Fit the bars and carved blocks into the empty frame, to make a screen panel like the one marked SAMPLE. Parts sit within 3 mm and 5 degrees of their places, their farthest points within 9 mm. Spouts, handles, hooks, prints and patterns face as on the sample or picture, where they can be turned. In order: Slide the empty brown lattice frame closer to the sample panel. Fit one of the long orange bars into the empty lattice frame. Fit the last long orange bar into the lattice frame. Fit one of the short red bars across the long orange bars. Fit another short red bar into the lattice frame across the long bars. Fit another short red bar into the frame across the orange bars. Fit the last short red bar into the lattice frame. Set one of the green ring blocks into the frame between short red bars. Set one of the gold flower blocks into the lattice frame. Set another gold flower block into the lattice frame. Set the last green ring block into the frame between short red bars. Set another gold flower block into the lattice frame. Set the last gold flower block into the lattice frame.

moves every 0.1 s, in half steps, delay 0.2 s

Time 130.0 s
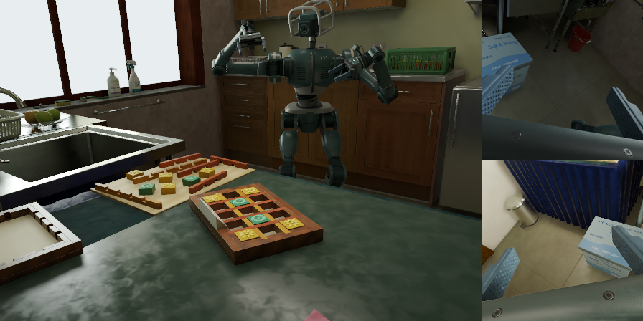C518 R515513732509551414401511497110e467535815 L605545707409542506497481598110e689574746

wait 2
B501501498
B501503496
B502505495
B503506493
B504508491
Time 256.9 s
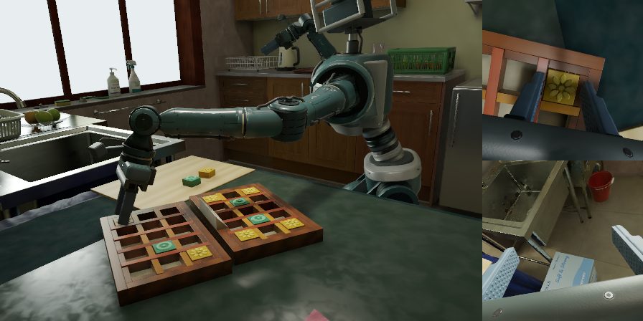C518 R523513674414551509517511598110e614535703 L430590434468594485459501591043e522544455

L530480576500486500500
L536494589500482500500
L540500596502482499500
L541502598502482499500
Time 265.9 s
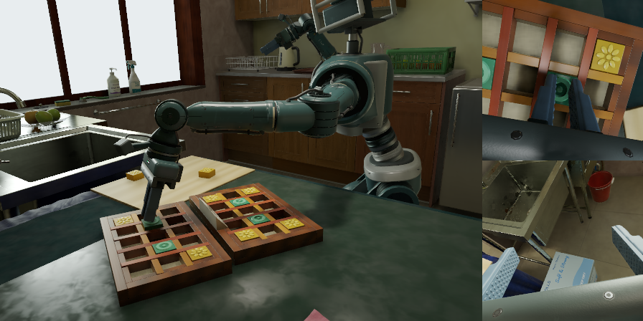C518 R523513674414551509517511598110e614535704 L446588428470595487460500591016e537540446

L500510500
L500514500
L503516501
L503522501
L503528501
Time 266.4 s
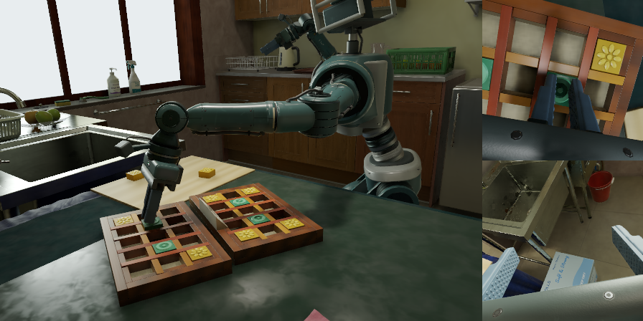C518 R523513674414551509517511598110e614535703 L446589428470594487460500591016e538540446

L503532501
L503538501
L504536503
L505530502
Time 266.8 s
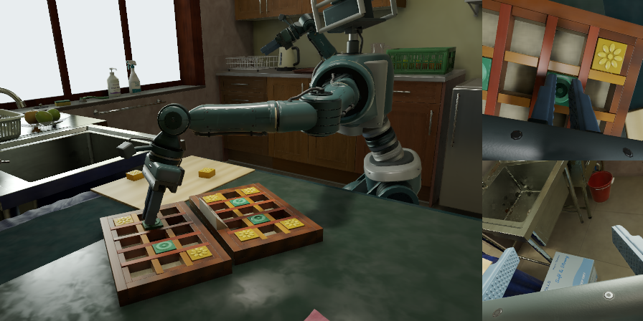C518 R523513674414551509517511598110e614535703 L446590428469594487459499591016e538540446

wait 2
L505534502
L505536502
L506540504
L506542504
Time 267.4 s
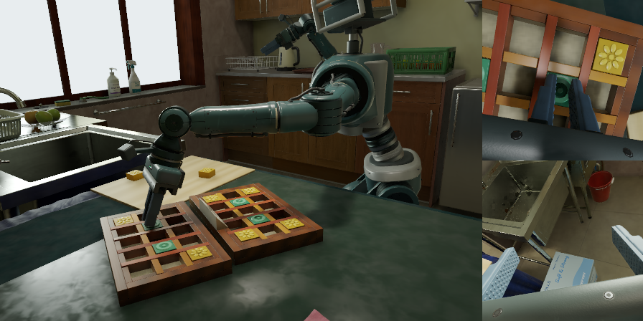C518 R523513674414551509517511598110e614535703 L446590428467594486459499591016e538540446

hold
hold
L506524504
L506504504
